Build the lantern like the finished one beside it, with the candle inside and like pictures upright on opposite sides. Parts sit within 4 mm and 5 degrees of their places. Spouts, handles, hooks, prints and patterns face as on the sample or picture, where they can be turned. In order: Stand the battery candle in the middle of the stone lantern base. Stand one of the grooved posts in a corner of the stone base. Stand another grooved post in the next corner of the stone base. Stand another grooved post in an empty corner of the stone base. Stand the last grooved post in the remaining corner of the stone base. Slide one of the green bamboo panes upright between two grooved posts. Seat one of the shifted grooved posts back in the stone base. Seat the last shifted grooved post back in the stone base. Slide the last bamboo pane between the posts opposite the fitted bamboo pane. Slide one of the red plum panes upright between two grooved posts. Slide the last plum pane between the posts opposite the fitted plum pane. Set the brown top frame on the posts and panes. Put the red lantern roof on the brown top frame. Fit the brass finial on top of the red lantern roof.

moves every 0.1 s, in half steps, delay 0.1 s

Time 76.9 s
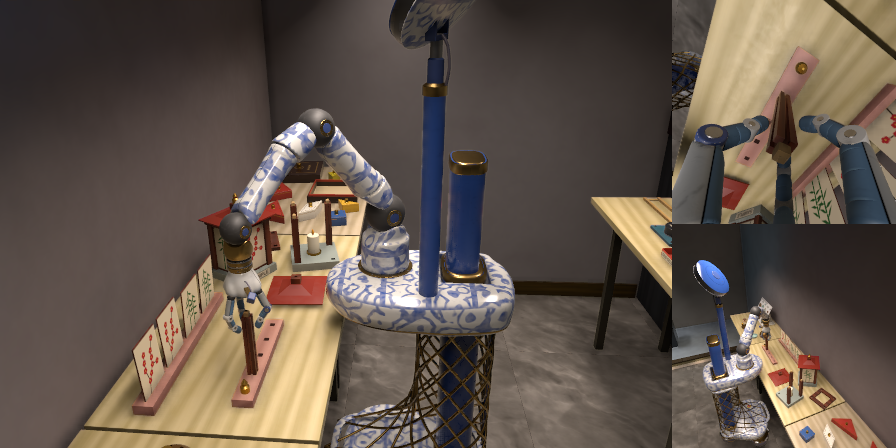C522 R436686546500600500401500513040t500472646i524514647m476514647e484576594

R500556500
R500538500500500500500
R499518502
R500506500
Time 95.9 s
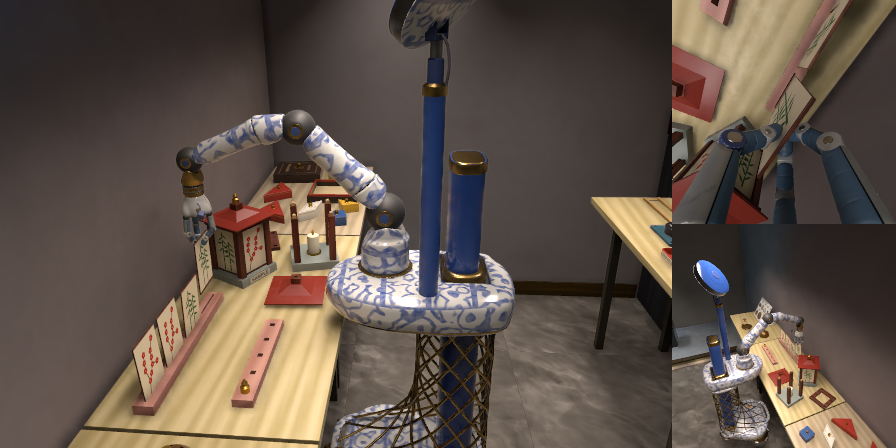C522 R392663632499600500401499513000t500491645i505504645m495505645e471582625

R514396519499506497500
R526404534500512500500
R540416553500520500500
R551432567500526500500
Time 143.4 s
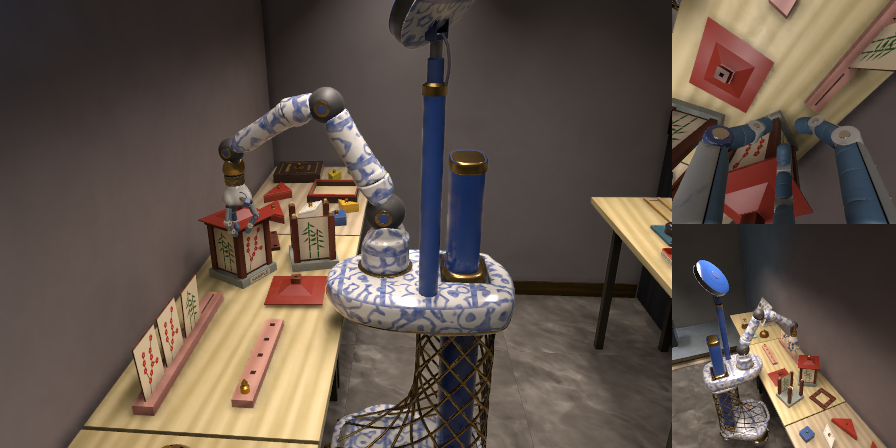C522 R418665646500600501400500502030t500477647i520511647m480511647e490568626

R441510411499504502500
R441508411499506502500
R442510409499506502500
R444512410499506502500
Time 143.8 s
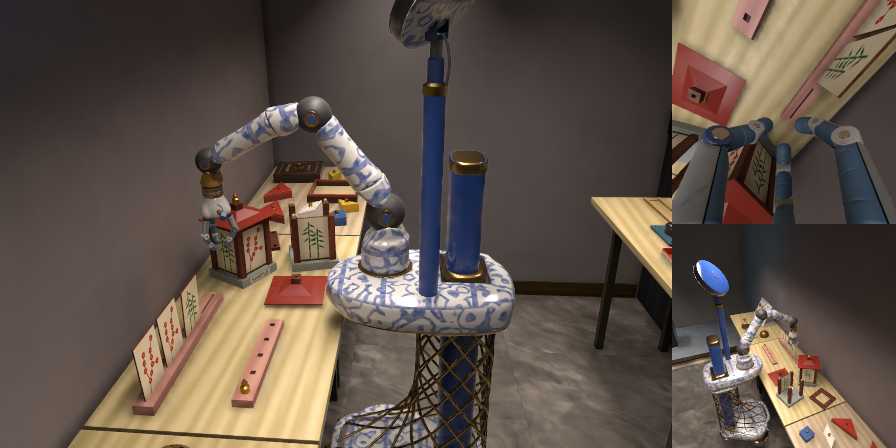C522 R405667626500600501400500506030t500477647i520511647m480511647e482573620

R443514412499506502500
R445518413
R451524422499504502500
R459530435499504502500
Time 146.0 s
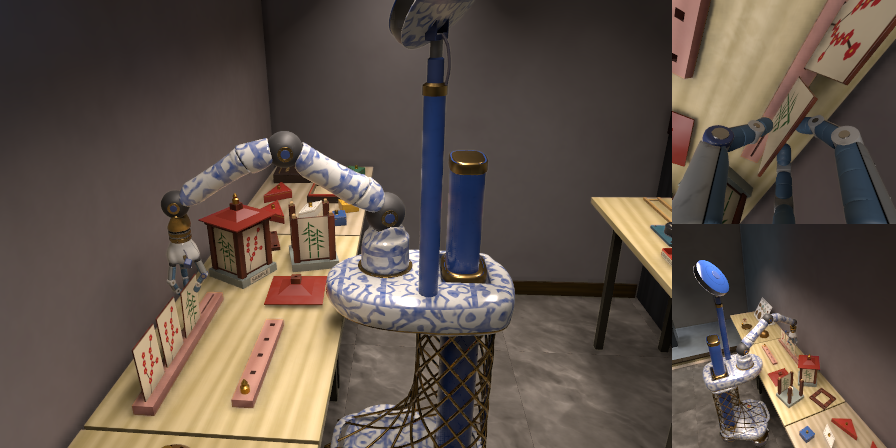C522 R387687600500600501401500512030t500477647i520511647m480511647e462592608

Rt500505500i495497500
Rt500505500i495497500m505497500
Rt500505500i495497500m505497500
Rt500505500i495497500m505497500
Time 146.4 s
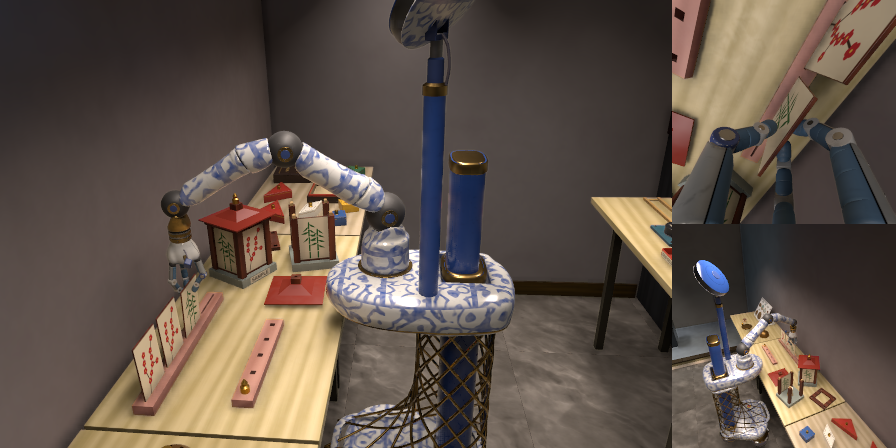C522 R387687600500600501401499512018t500483647i514508647m485508647e462592608

Rt500505500i495497500m505497500
Rt500505500i495497500m505497500
Rt500505500i495497500m505497500
Rt500500499i494496499m501499499
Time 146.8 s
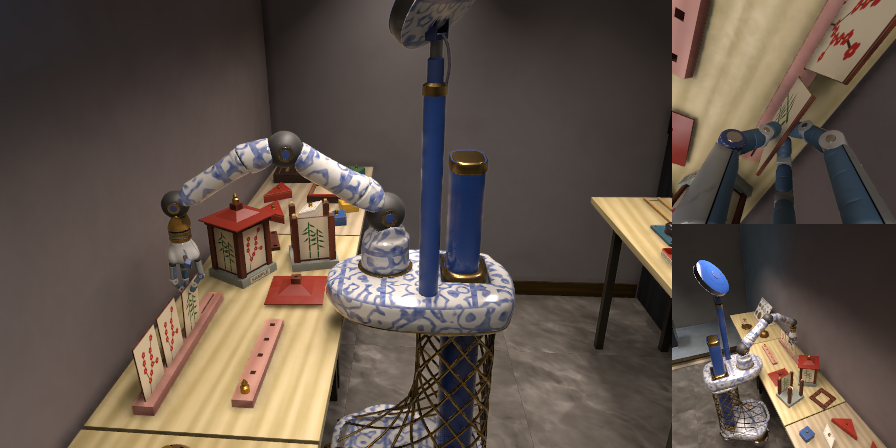C522 R387687600499600501401499512007t500488647i510506648m490506648e462592608

Rt500506497i492495495m508495495
Rt500518489i479487484m522487484
Rt500529481i470481471m531481472
Rt500531477i468480467m534480466
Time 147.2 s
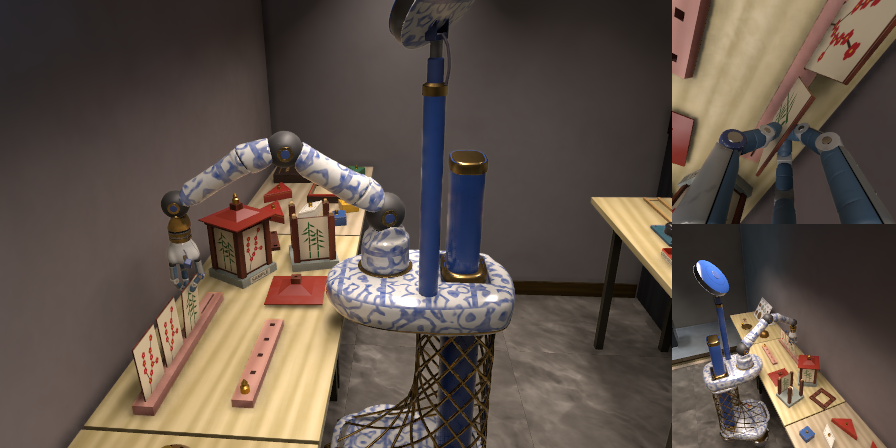C522 R387687600500600501401499512000t500489646i505504646m494504646e462592608

Rt500530479i467480467m533480467
hold
hold
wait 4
R502478501
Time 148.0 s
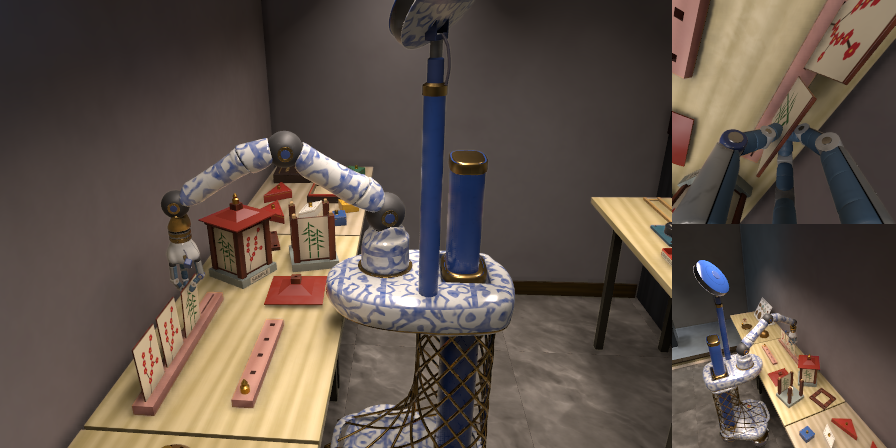C522 R387687600499600501401499512000t500491646i505505646m495505645e462592608

R503456499
R503436499
R500422500
R500406500
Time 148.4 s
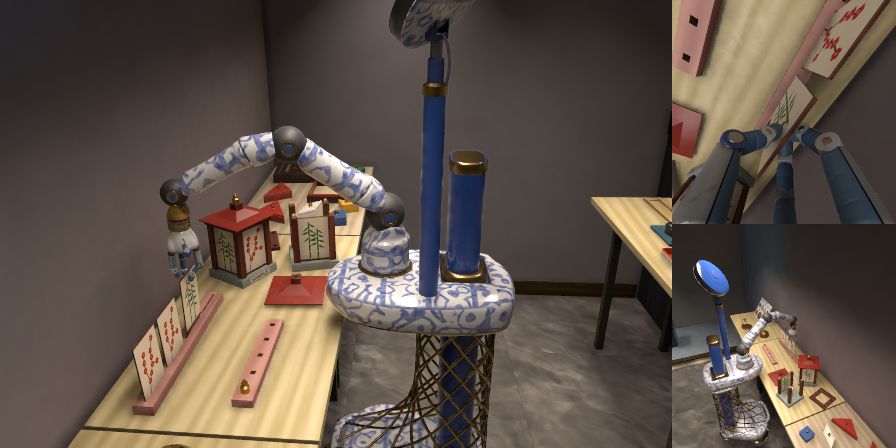C522 R388677600499600500401499512000t500491646i505505646m495505645e465589608

R503394502
R514394512499504497500
R526400527499510497500
R541416546500516500500
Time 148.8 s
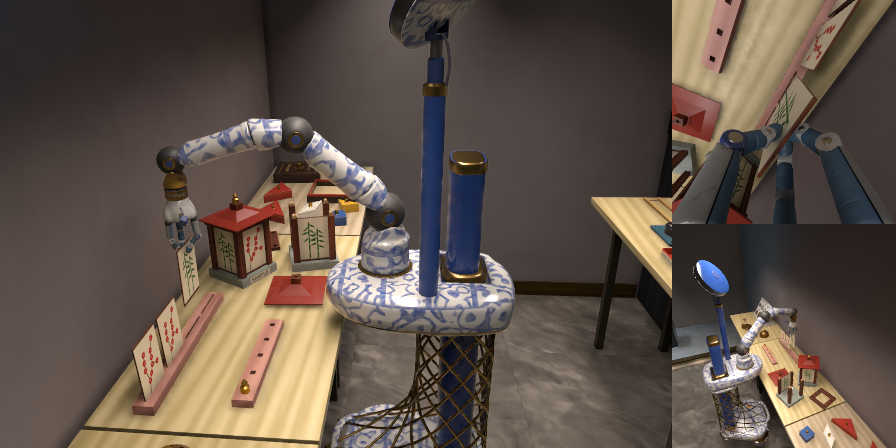C522 R390655601500600500401500514000t500491646i505505646m495505645e469584609

R557434562500520500500
R569454574499522497500
R571470581499524497500
R572480583501526498500
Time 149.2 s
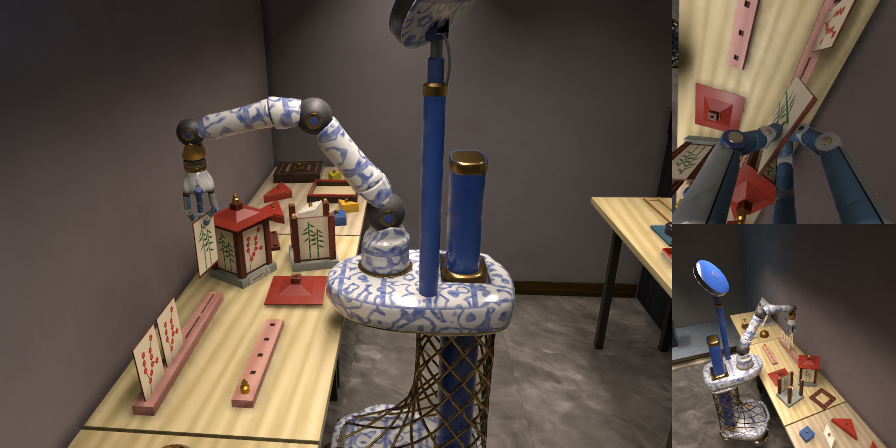C522 R403642615500600500404500529000t500491646i505505646m495505645e482573614

R572486583501526498500
R570488587501526498500
R566488589499526497500
R564486592499528497500
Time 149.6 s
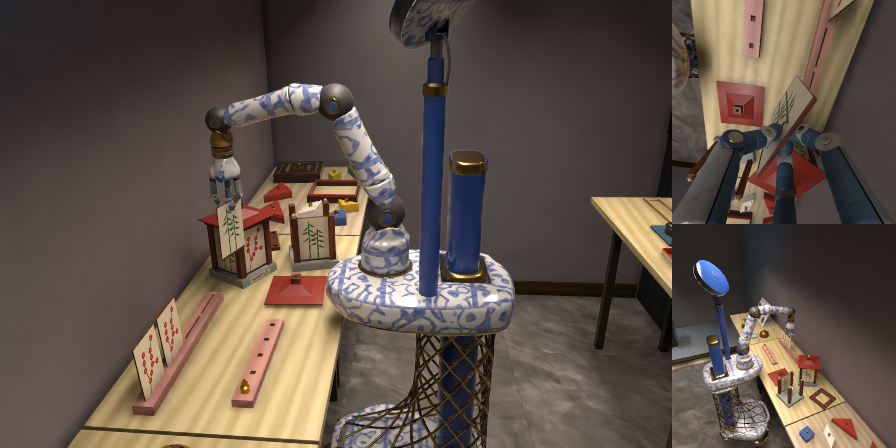C522 R418638634500600500412500547000t500491646i505505646m495505645e496565619

R560486595501526498500
R557488595501526498500
R554488596501526498500
R552486599501526498500
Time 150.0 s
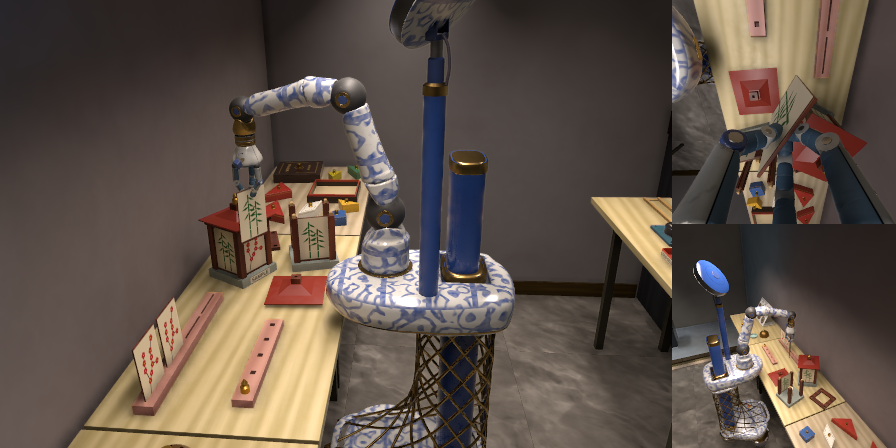C522 R431636654500600499423501564000t500491646i505505646m495505645e505562623

R549486600500526500500
R546486600500526500500
R546488600501526498500
R545488602501526498500
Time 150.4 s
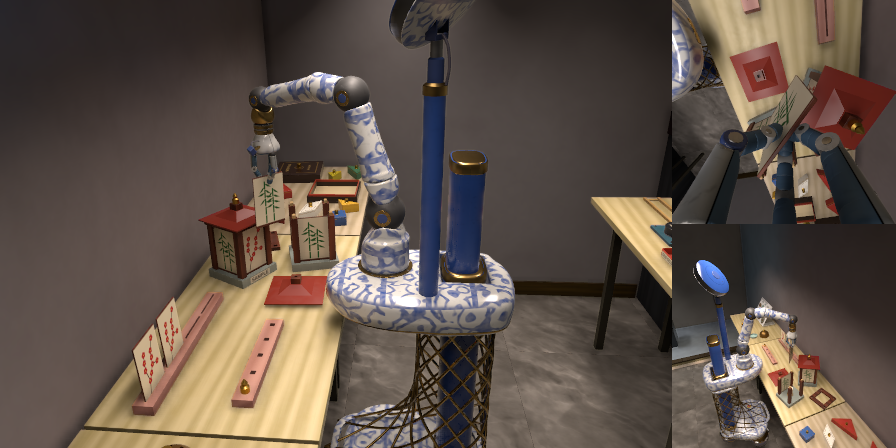C522 R442633675500600499437501578000t500491646i505505646m495505645e507562627

R545486602501526498500
R545486602501526498500
R545486602501526498500
R545488602503526499500
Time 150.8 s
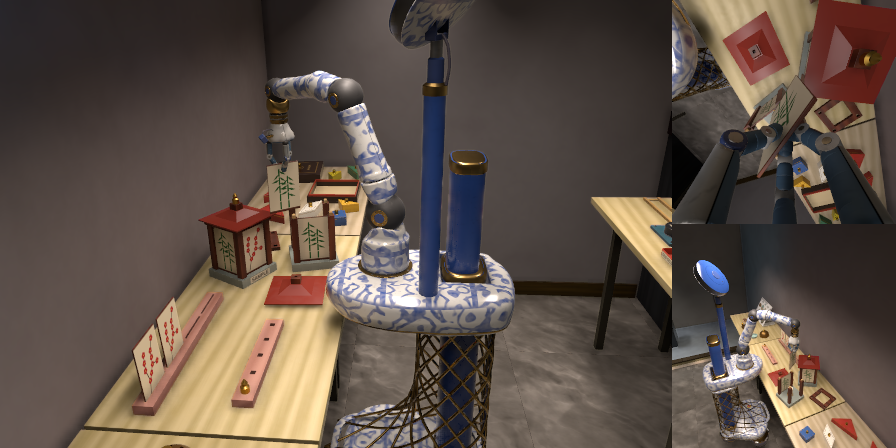C522 R452630698501600498453502588000t500491646i505505646m495505645e504564634

R545490602503526499500
R546492600500526500500
R545496599500526500500
R540504591503522499500
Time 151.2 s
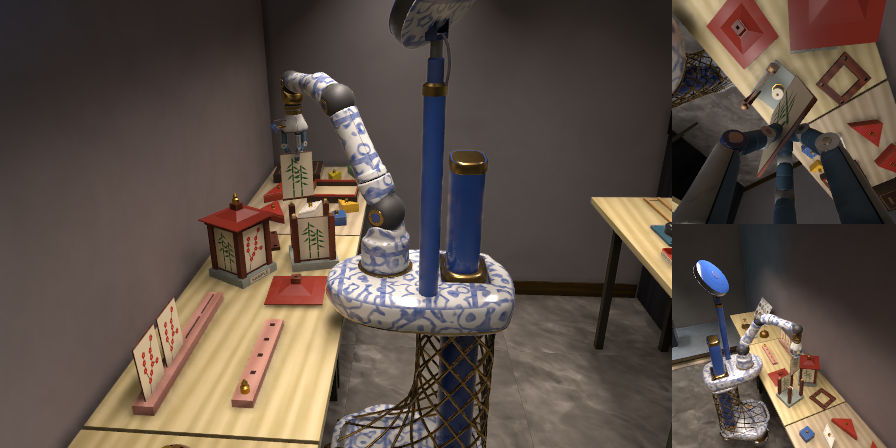C522 R463628719501600498472502596000t500491646i505505646m495505645e498569646

R533512577503518499500
R521524548500512500500
R511530524502506501500e490512512
R503522507503502499500e491502499
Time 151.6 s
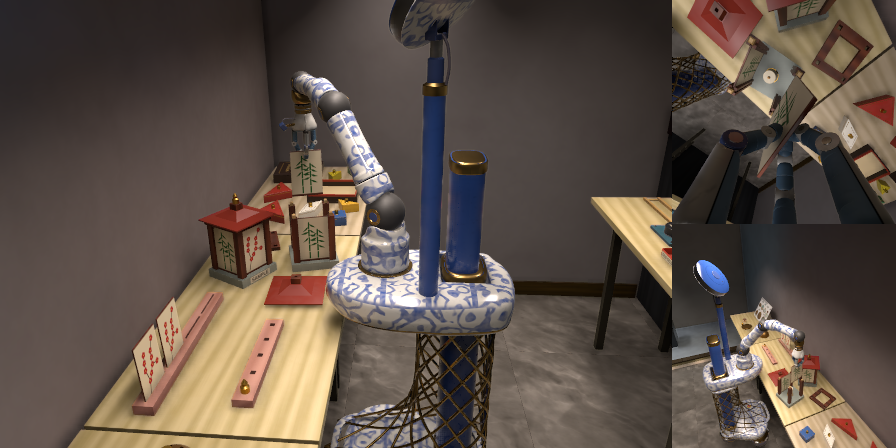C522 R469632733501600498483502599000t500491646i505505646m495505645e495576658

R500510500e497500498
R502504501e498498499
hold
hold
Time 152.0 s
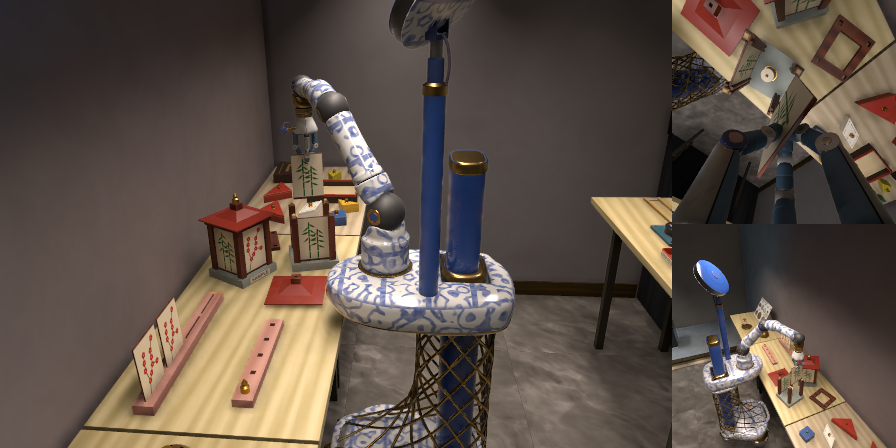C522 R469634734501600499484501599000t500491646i505505646m495505645e494577657

hold
hold
R498508499500502500500
R497516498
R497518498500502500500
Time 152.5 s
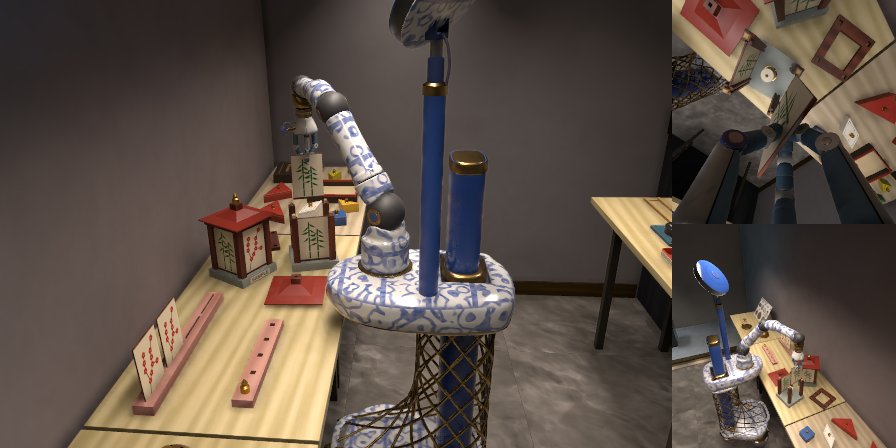C522 R469635734501600499484501599000t500491646i505505646m495505645e494576657

R497518501
R500514500
hold
R500500500
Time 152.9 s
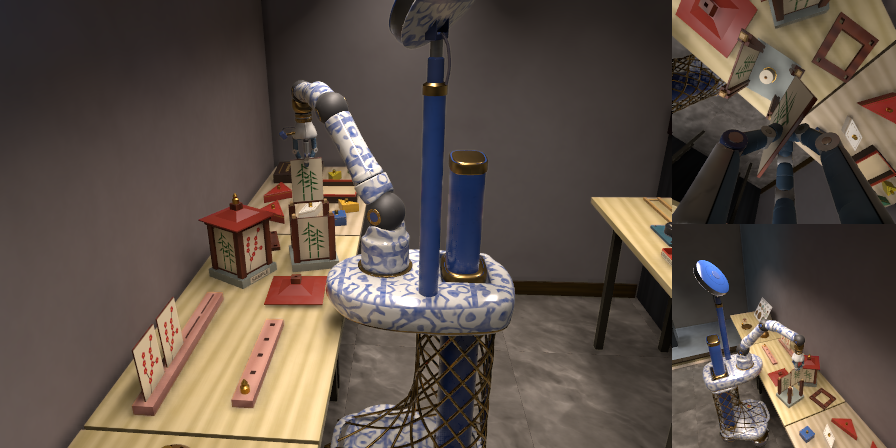C522 R469638734501600499485501599000t500491646i505505646m495505645e493577657

R500500500
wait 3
R500502500
R500506500
R500508500500498500500
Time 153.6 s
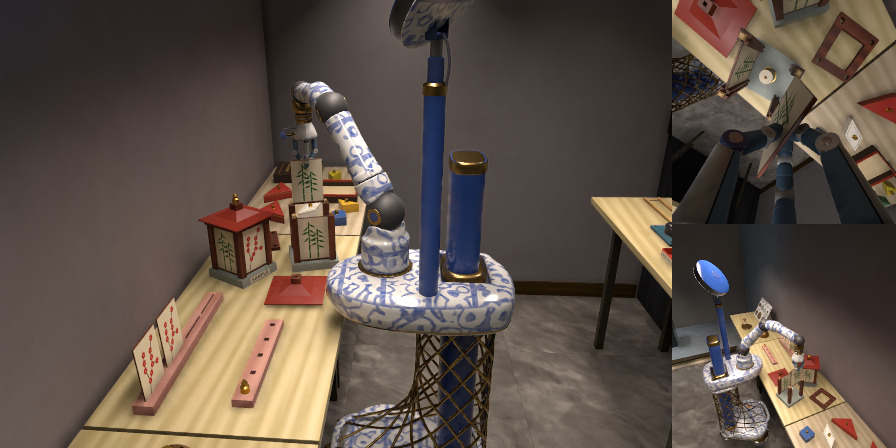C522 R469639734501600499485501599000t500491646i505505646m495505645e493577657

R500506500
R500504500
hold
hold
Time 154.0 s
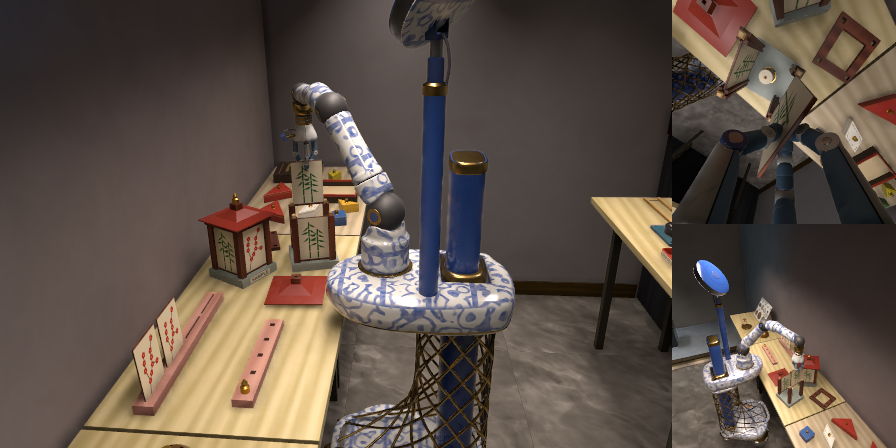C522 R469640734501600499484501599000t500491646i505505646m495505645e493577657

R500500500
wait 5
R498500499
hold
hold
hold
R500510500
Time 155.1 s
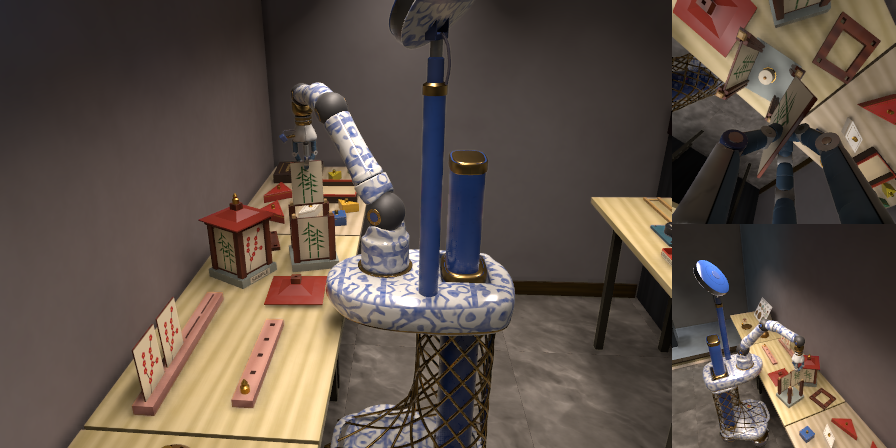C522 R469641734501600499484501599000t500491646i505505646m495505645e493577657

R500524500
R500536500
R500546500
R500560500
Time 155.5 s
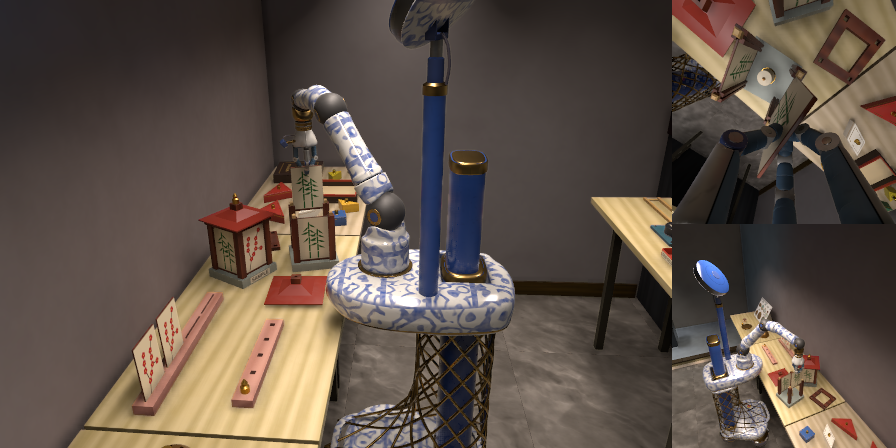C522 R469647734501600499484501599000t500491646i505505646m495505645e493577657

R500570500
R500576500
R501578498
R501576498
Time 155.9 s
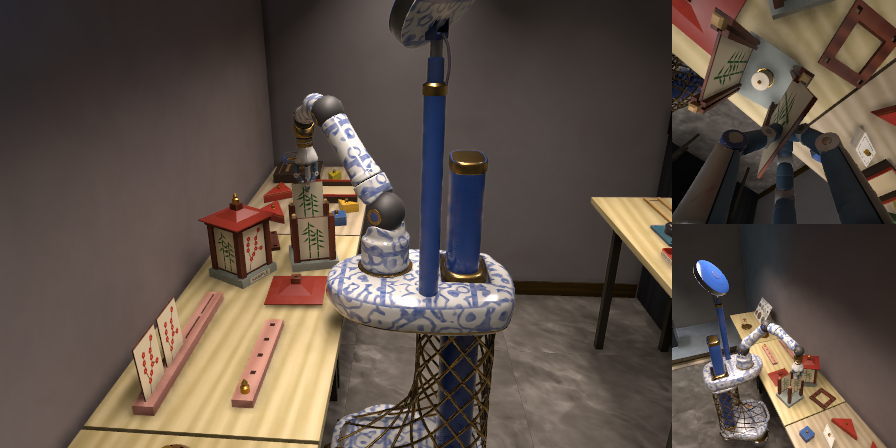C522 R469662734501600499484501599000t500491646i505505646m495505645e490579659

R500574500
R500564500
R498552499
R500536500
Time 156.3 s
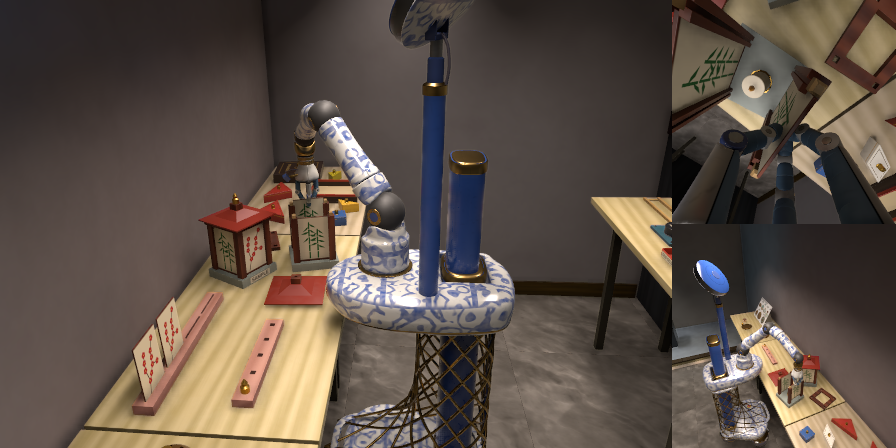C522 R469677734501600499484501599000t500491646i505505646m495505645e488583662

R500524500
R500512500
hold
hold
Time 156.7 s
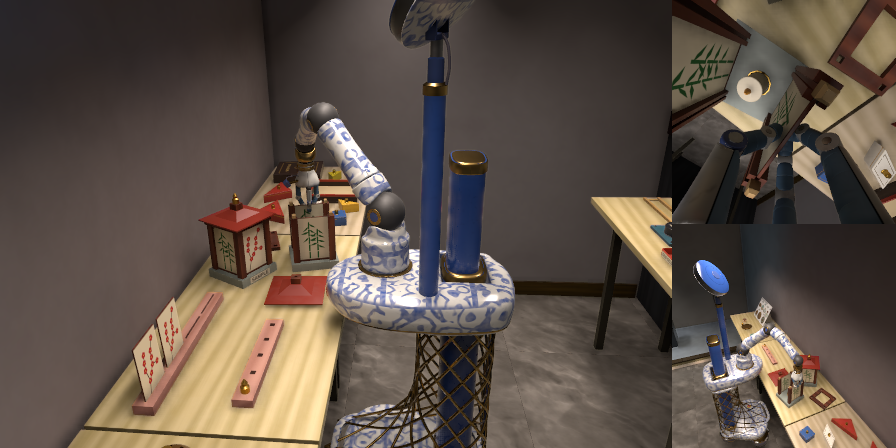C522 R469682734501600499484501599000t500491646i505505646m495505645e486585663

hold
Rt500515491i481488486m519488486
Rt500499500i499500500m501500500
Ri501500500m499500500
Rt500499500i501501500m499501500
Rt500499499i501501499m499501499
Rt500498499i502501499m499501499
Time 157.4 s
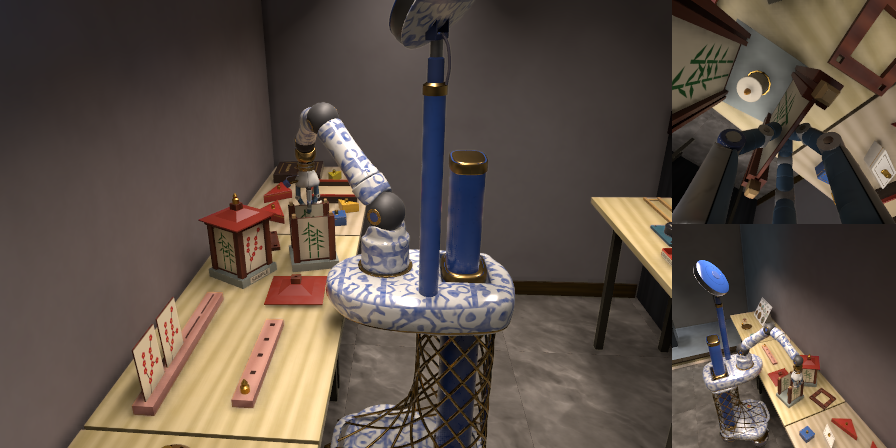C522 R469682734501600499484501599004t500488646i507506647m493506646e487585663

Rt500492500i508504500m493503500
Rt500491501i508503501m492503501
Rt500495501i507502501
Rt500500501
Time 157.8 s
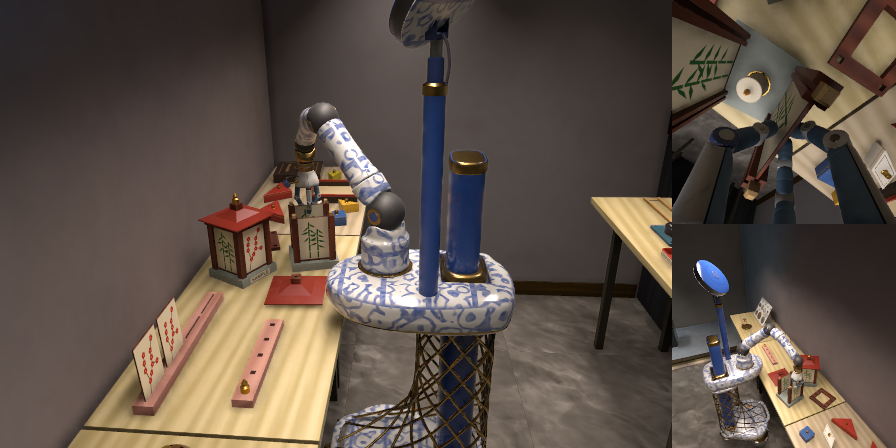C522 R468682734501600499484501599016t500481646i512509646m488508646e486585663

Ri502500500
Rt500501500m499500500
Rm499500500
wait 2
R500480500
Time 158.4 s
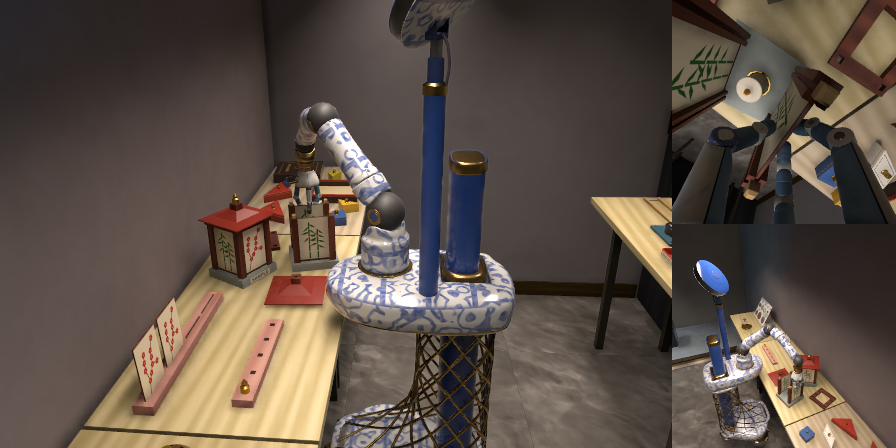C522 R468682734501600499484501599021t500481647i516509647m484509647e487585663

R500458500
R501444498
R501442498
R500448500
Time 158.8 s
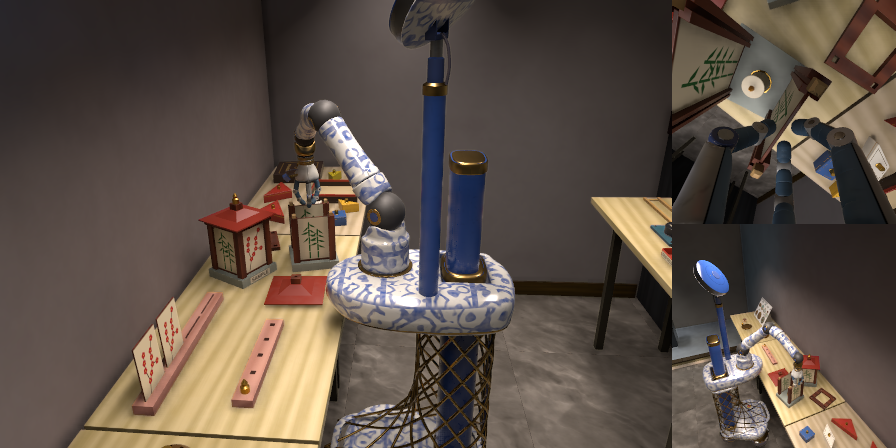C522 R469674734501600499484501599022t500481647i516509647m484509647e488582661

R500458500
R500476500
hold
hold
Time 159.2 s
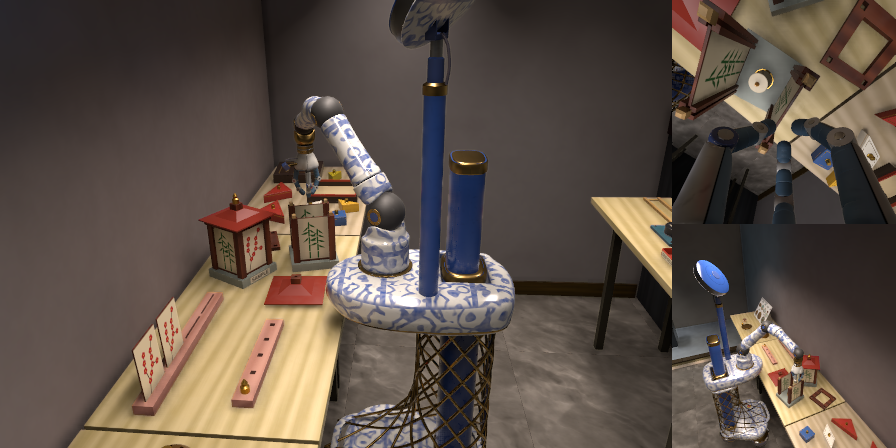C522 R469665734501600499484501599022t500481647i516509647m484509647e490580659

hold
B501500501
B506503500
R498500499 B516509500
B526515500
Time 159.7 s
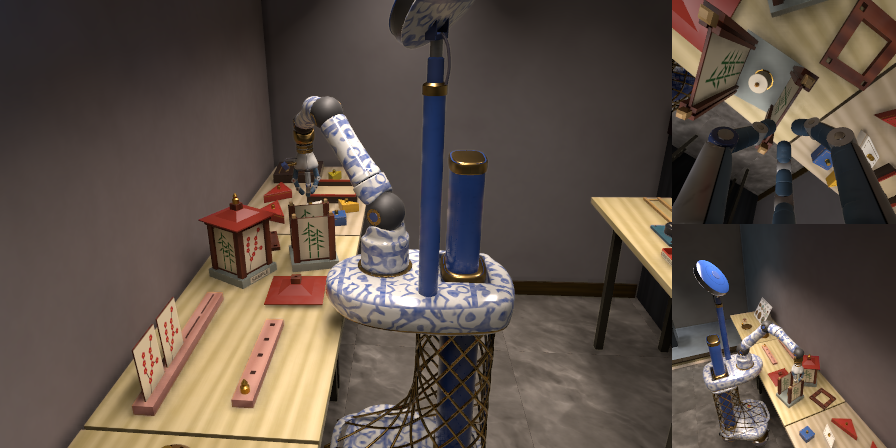C522 R468665734501600499484501599022t500481647i516509647m484509647e489580659

R495500497500500500500 B531518500
B531517500
B527515500
B519510500
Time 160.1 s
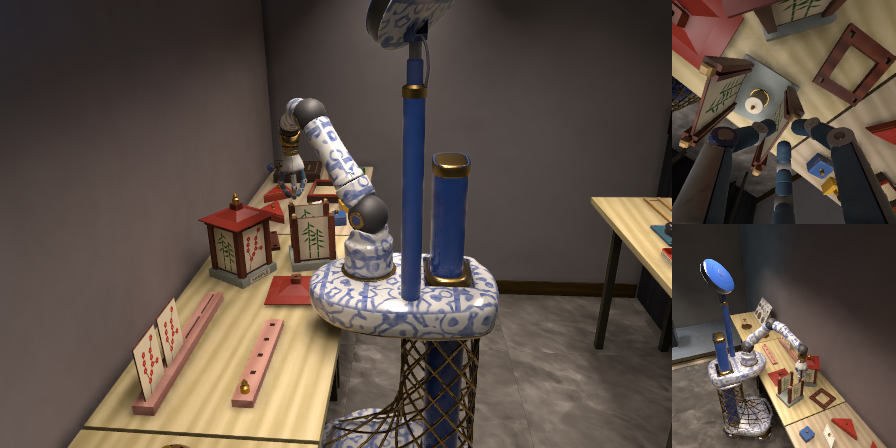C522 R454665728501600499484501599022t500481647i516509647m484509647e476580654

hold
hold
hold
hold
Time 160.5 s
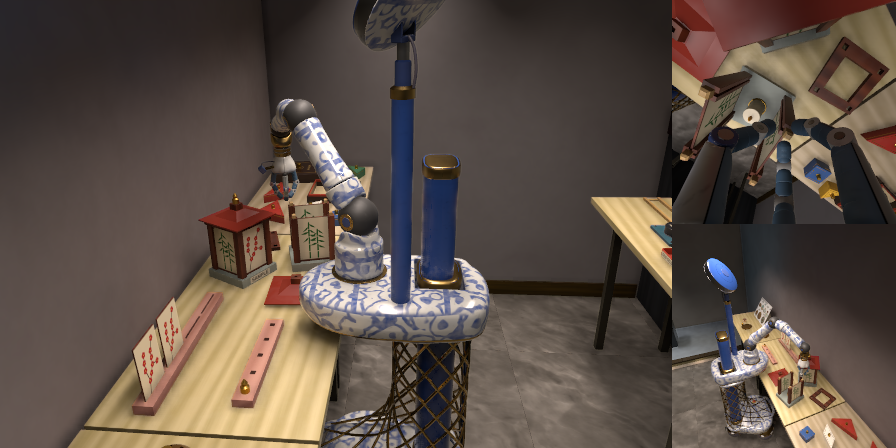C522 R450666726501600499484501599022t500481647i516509647m484509647e471580652

hold
hold
R501496498
R497484486500498500500t500496500i504502500m496502500
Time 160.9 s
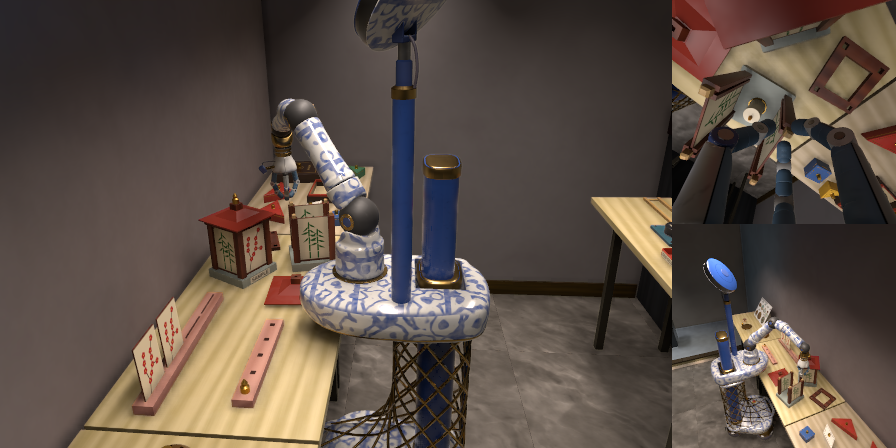C522 R450665726501600499484501599022t500481647i516509647m484509647e471580652

R494472470500494500500
R488472442500486500500
R480480417500482500500
R476488402500480500500
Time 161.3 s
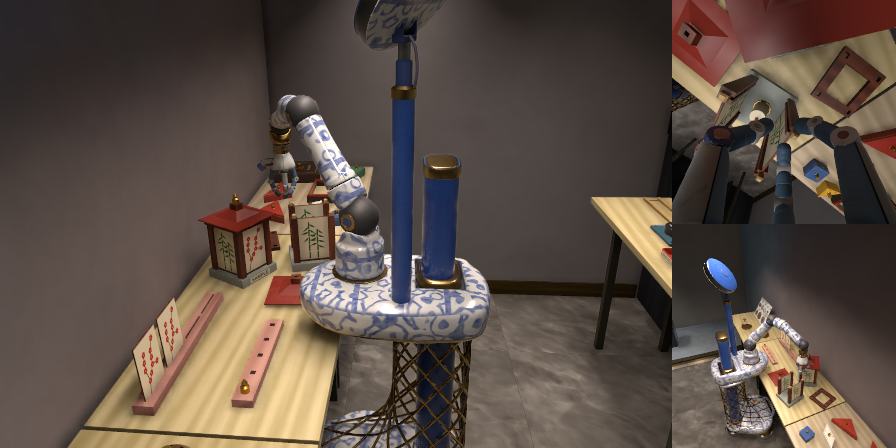C522 R448661719501600499479501598029t500477647i519511647m480511647e473575646

R477496396500478500500
R478502395498476499500
R476504395498476499500
R473506396498478499500
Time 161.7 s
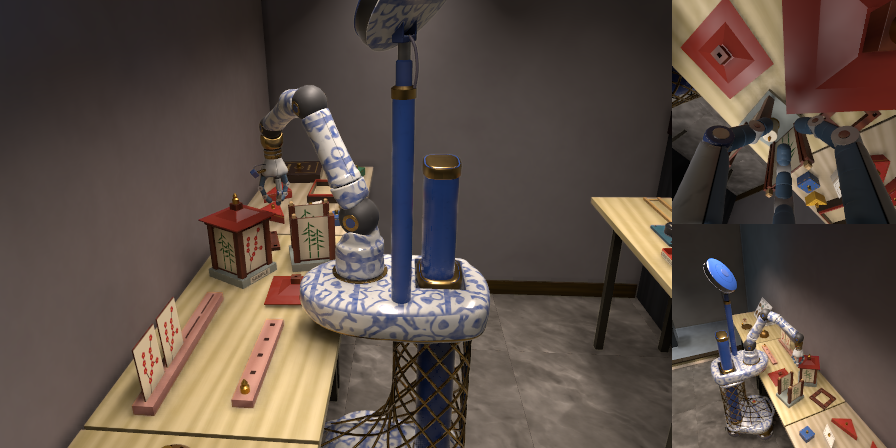C522 R443660697500600500463500593030t500477647i520511647m480511647e480567632

R470506396497478501500
R469506398497478501500
R466506399500476500500
R462506398500476500500
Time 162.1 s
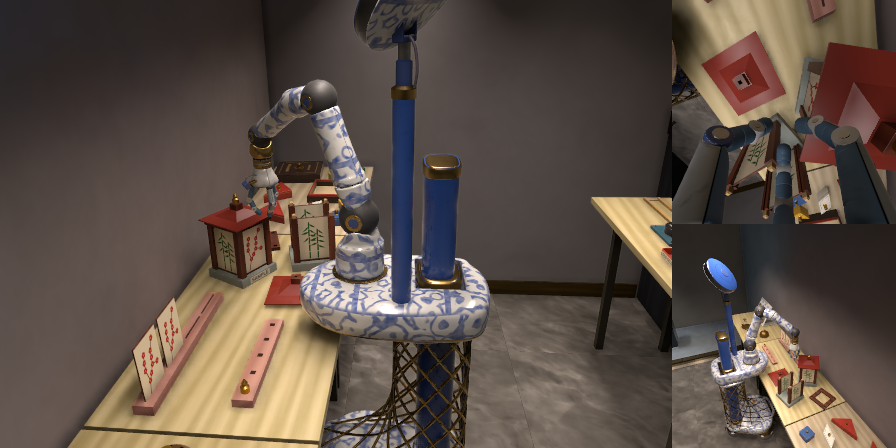C522 R436661675500600500448500585030t500477647i520511647m480511647e486563622

R460506401497478501500
R459506403497478501500
R456506404500476500500
R454506403500476500500
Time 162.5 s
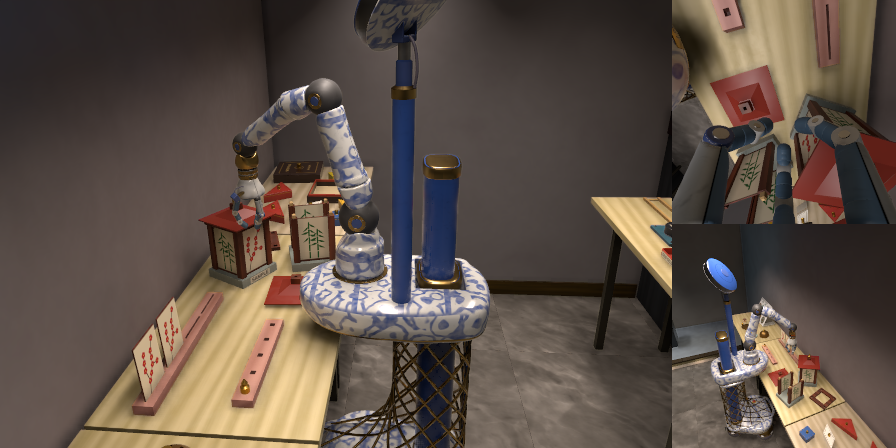C522 R427663653500600500434500575030t500477647i520511647m480511647e489561617

R451506403497478501500
R450506405497478501500
R449508406499478502500
R448508408499478502500
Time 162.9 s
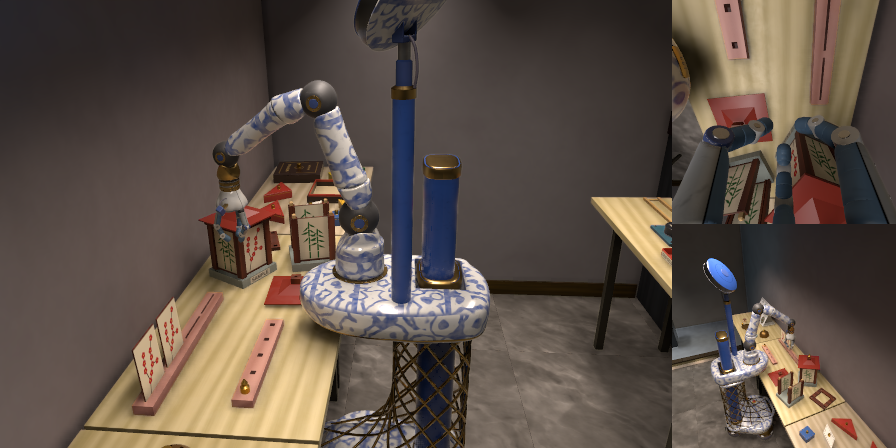C522 R417664632501600500422500562030t500477647i520511647m480511647e485562613

R449506406499476502500
R449506406499476502500
R451506408499478502500
R449506406499478502500
